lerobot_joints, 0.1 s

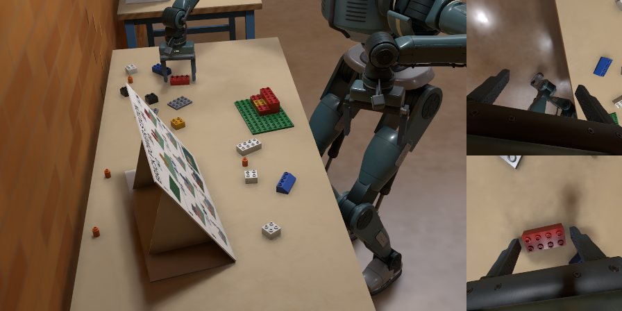R joints 85 74 -110 95 -94 66 -35, 413 -442 22, 0 0 -100, 84 -55 1, 82. L joints 122 81 -117 116 -84 92 -114, 370 379 199, 0 1 -100, 51 -86 -1, 110. Torso joints 333. Base. Camera 1271 1176 977, -45 -69 -58, -82 57 -4
{"right_j1.pos": 85.3, "right_j2.pos": 74.4, "right_j3.pos": -109.8, "right_j4.pos": 94.9, "right_j5.pos": -94.0, "right_j6.pos": 65.8, "right_j7.pos": -35.0, "right_grip.pos": 75, "left_j1.pos": 121.9, "left_j2.pos": 80.5, "left_j3.pos": -117.3, "left_j4.pos": 116.3, "left_j5.pos": -83.9, "left_j6.pos": 91.9, "left_j7.pos": -114.4, "left_grip.pos": 100, "t1.pos": 333.2, "forward.pos": 0.0, "left.pos": 0.0, "turn_left.pos": 0.0}

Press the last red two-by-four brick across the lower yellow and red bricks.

{"right_j1.pos": 85.3, "right_j2.pos": 74.4, "right_j3.pos": -109.8, "right_j4.pos": 94.9, "right_j5.pos": -93.9, "right_j6.pos": 65.8, "right_j7.pos": -35.0, "right_grip.pos": 49, "left_j1.pos": 121.9, "left_j2.pos": 80.5, "left_j3.pos": -117.3, "left_j4.pos": 116.3, "left_j5.pos": -83.9, "left_j6.pos": 91.9, "left_j7.pos": -114.4, "left_grip.pos": 100, "t1.pos": 333.2, "forward.pos": -0.2, "left.pos": 0.0, "turn_left.pos": 0.0}
